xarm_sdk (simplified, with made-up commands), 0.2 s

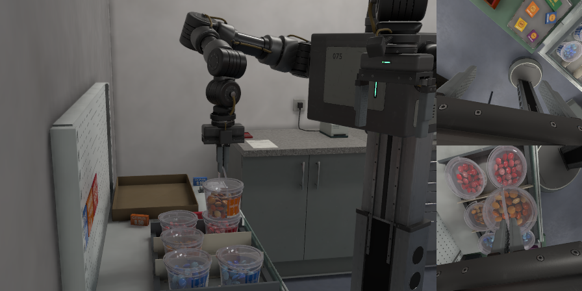R 484 -144 266, -1 0 -100, -91 41 0, 4. L 505 382 471, 0 0 -100, 0 -100 0, 110. Base. Camera 1192 850 610, -56 -80 -22, -82 57 1
right.set_servo_cartesian([484.3, -143.7, 266.5, 179.7, -0.3, -114.3])
right.set_gripper_position(29)
left.set_servo_cartesian([505.2, 381.9, 471.0, -180.0, 0.0, 0.0])
left.set_gripper_position(850)
base.move(0.0, 0.0, 0.0)

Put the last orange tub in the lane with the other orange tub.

right.set_servo_cartesian([489.8, -110.0, 233.9, 180.0, 0.1, -114.8])
right.set_gripper_position(2)
left.set_servo_cartesian([504.9, 382.1, 471.0, -180.0, 0.0, 0.0])
